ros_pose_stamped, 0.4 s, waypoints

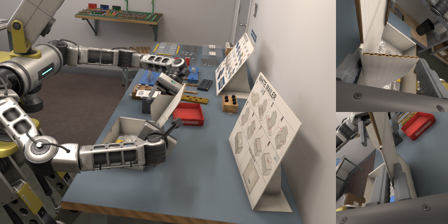R 544 -113 152, -10 98 -18, 88 1 -48, 8. L 520 39 165, -23 -87 -44, -89 -1 47, 79. Base. Camera 682 -1093 677, -10 90 -43, 99 15 7
right_pose: {position: {x: 0.5438, y: -0.1132, z: 0.1523}, orientation: {x: -0.640, y: -0.422, z: -0.296, w: 0.570}}
right_gripper: {position: 0.0077}
left_pose: {position: {x: 0.5196, y: 0.0390, z: 0.1646}, orientation: {x: 0.681, y: -0.506, z: 0.199, w: 0.490}}
left_gripper: {position: 0.0790}
base: {forward: 0.0000, left: 0.0000, turn_left: 0.000}

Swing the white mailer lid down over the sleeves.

right_pose: {position: {x: 0.5276, y: -0.1131, z: 0.1581}, orientation: {x: -0.609, y: -0.476, z: -0.359, w: 0.523}}
right_gripper: {position: 0.0051}
left_pose: {position: {x: 0.5226, y: 0.1001, z: 0.2014}, orientation: {x: 0.687, y: -0.517, z: 0.193, w: 0.473}}
left_gripper: {position: 0.0800}
base: {forward: 0.0001, left: -0.0001, turn_left: 0.000}
